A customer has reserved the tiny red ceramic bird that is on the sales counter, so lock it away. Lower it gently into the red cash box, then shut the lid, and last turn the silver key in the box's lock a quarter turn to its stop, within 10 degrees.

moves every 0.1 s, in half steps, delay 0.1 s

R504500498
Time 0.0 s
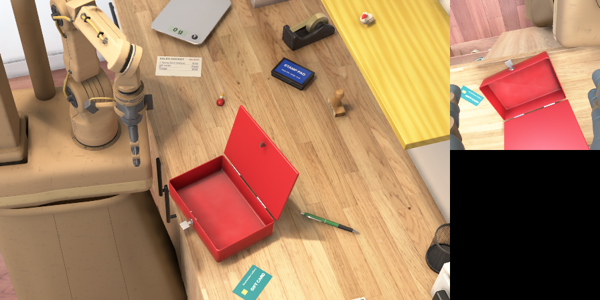C552 R460802499500600500485500599106t500437622i510562623m490562623e430754542

hold
R501500499
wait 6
R504502501500496500500
R513510515500480500500t500506500i500494500m500494500
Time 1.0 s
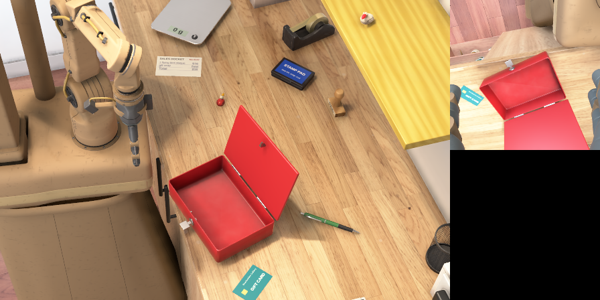C552 R460802499500600500485500599106t500437622i510562623m490562623e430754542

R521520533500460500500t500512500i500489500m500489500
R528530549500442500500i500489500m500489500
R534534560500430500500t500510499i500490499m500490499
R537536565501424501500t500507500i500490499m500490499
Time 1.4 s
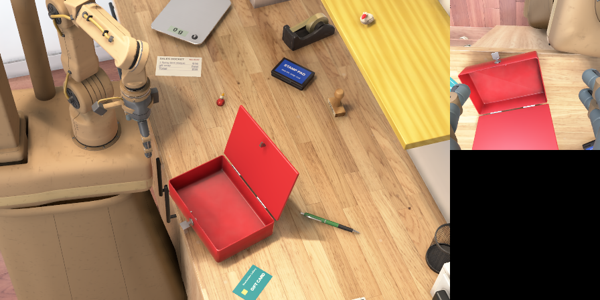C552 R463806506500600500459500591092t500447623i510553624m490553624e427754545

R539538567503422500500t500506500i500489496m500489496
R537538565501422499500t500505500i500488491m500488491
R537538565501422499500t500506497i500487487m500487487
R537538565501422499500t500507494i500490489m500490489
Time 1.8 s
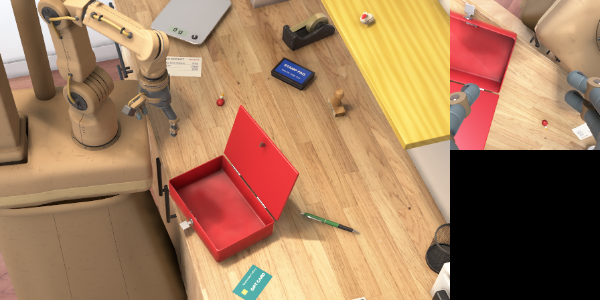C552 R471814521499600499415500553070t500454623i510539620m490539620e424754545

R537538565503422500500t500508491i500497494m500497494
R539536567503422500500t500509489i500498498m500498498
R539536567501420499500t500510494i500500499m500500499
R537538565501420499500t500510501i500494498m500494498
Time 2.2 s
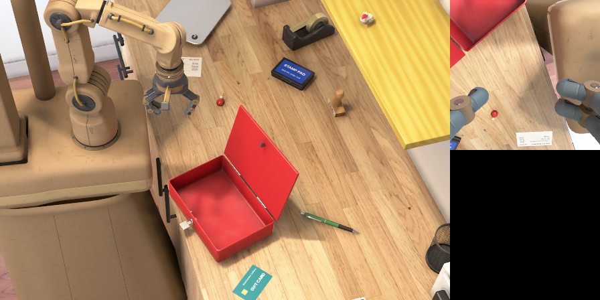C552 R478823536499600499400499496052t500464614i510530610m490530610e427754541

R537538565503422500500t500498502i500499500m500499500
R537538565503422500500t500499496
R540538565501422499500t500499495
R539538564503422497500t500505498i500496499m500496499
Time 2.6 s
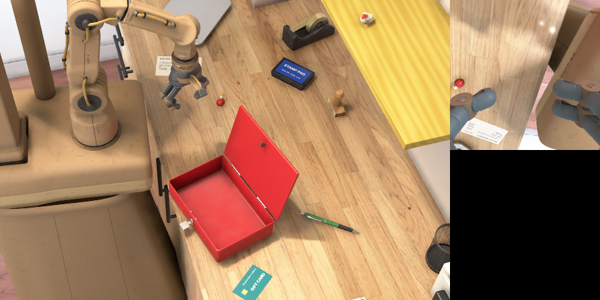C552 R486831551499600499420499441045t500469612i510528609m490528609e438754542

R537538565504422498500t500499500i500501500m500501500
R537536565503422500500t500500499
R539536567501422499500
R539538564501420499500
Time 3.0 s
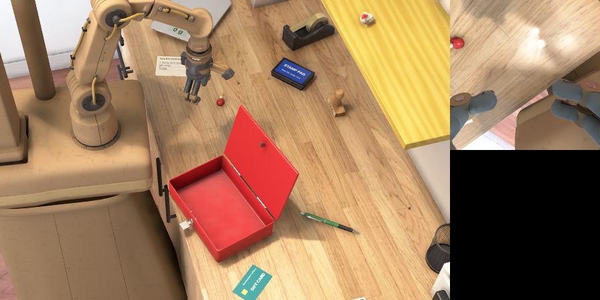C552 R493839566499600499467499406043t500470609i510528609m490528609e450757548

R539538564503420500500
R539540564503422500500
R537542563501422499500
R534550557503422497500
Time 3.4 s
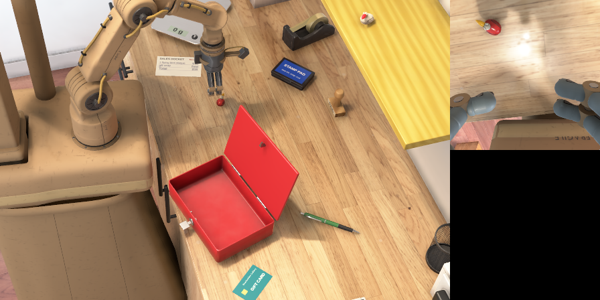C552 R501848580499600499526499403044t500470608i510529609m490529609e461765558

R530558550504422498500
R524566539503422500500
R519570526501426499500
R512560514501440499500
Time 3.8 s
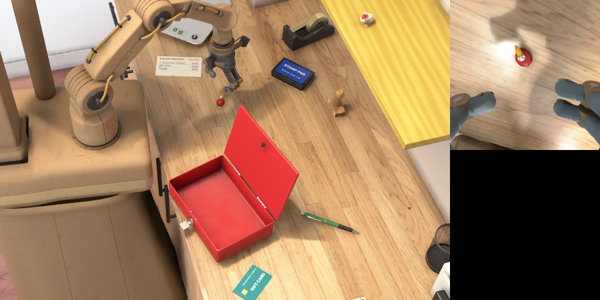C552 R506860592499600499575500434045t500470608i510529609m490529609e469776566

R507544504501456499500
R503524500501478499500
hold
hold
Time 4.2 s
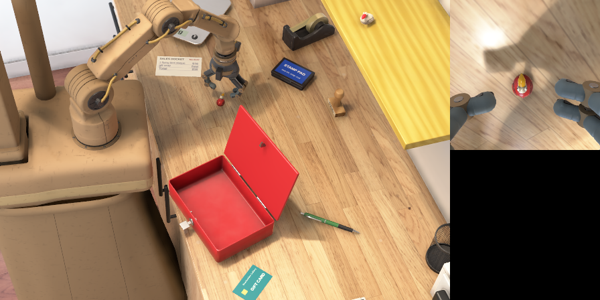C552 R508870594500600500593500463045t500470608i510529609m490529609e472782569

R500500497500500500500
R500504494t500504500i500497500m500497500
R494518486t500506500i500495500m500495500
R488534478i500495500m500495500
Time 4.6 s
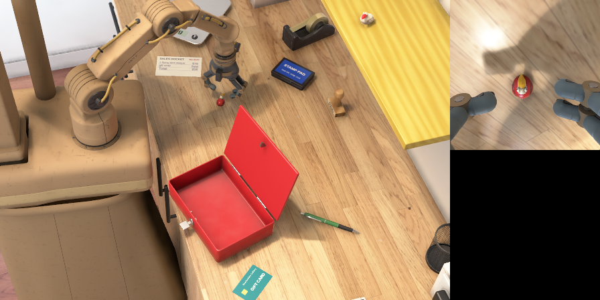C552 R508871594500600500593500463042t500472608i510528609m490528609e472782569

R491538483i500495500m500495500
R497534494t500502500i500495500m500495500
R501524499i500495500m500495500
R501514499t500502500i500495500m500495500
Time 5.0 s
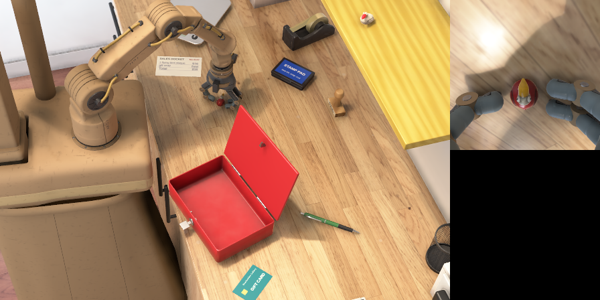C552 R506879591500600500593500463032t500476608i510522609m490522609e474785569

Rt500503500i500495500m500495500
Rt500503500i500495500m500495500
Rt500503500i500495500m500495500
Rt500504500i500495500m500495500
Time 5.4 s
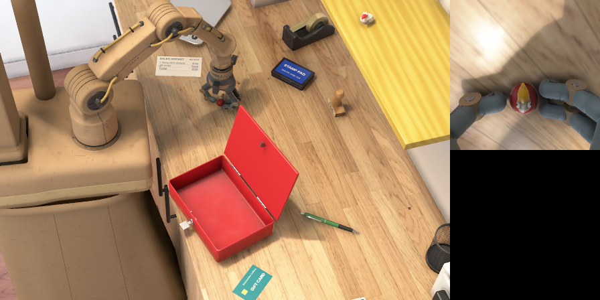C552 R506879591500600500593500463024t500479608i510517609m490517609e474786570

Ri500495500m500496500
Rt500504501i500496501m500496501
Rt500499500i500500501m500500501
Rt500501499i500499499m500499499
Rt500503498i500498498m500498498
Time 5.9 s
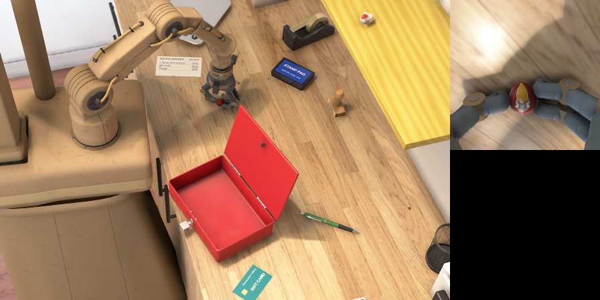C552 R506879591500600500593500463018t500481608i510513609m490513609e474786570

R500498497t500503499m500499499
R500492497t500504500i500497500m500497500
R501486499
R501482499
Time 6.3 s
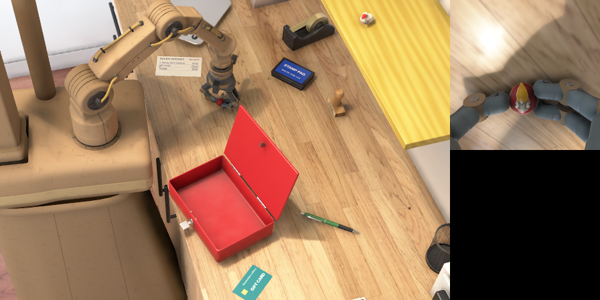C552 R506879591500600500593500463017t500482608i510513609m490513609e474785569

R500470497
R498458493501498499500
R494440483503494497500
R488428469501490496500
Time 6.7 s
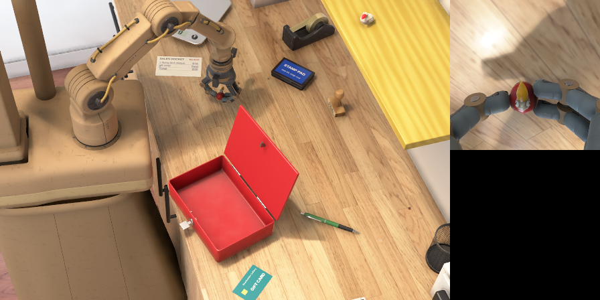C552 R506871590501600501593499464016t500482608i510512609m490513609e472781568

R477436443500484497500
R468454420499478499500
R465476406496472499500
R463492399496468499500
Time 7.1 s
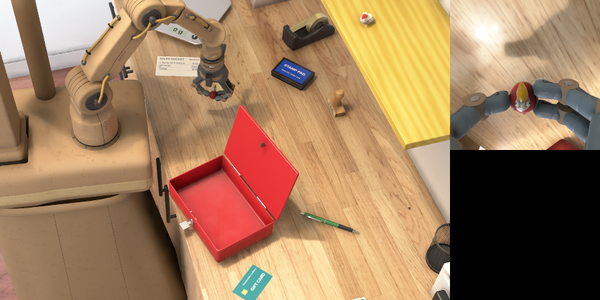C552 R500858577504600502597496478016t500482608i510512609m490513609e464767559

R467500395494468500500
R474500390493468499500
R484500389493468499500
R492500388493468499500
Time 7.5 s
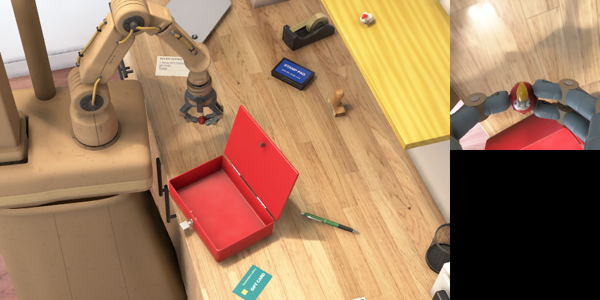C552 R494858554506600500600494502016t500482608i510512609m490513609e458761548

R501502388493466499500
R508502389494468500500
R512504391494468500500
R514508395494470500500
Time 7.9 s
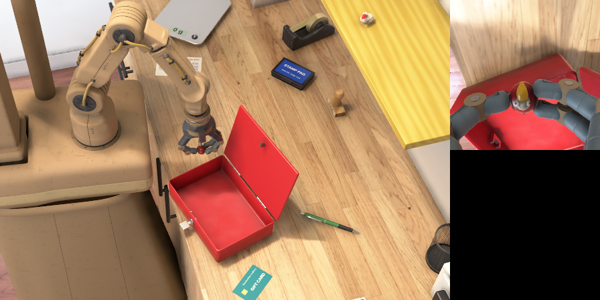C552 R495858531507600499596494526016t500482608i510512609m490513609e457760538

R510522419496478502500
R507534449499486504500
R505526474
hold
